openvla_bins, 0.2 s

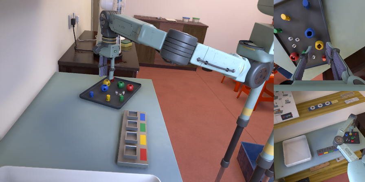R -139 -79 978, -12 89 44, -78 -36 52, 40. Camera 440, 11 -89 -44

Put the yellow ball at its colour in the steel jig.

127 131 130 128 128 128 84
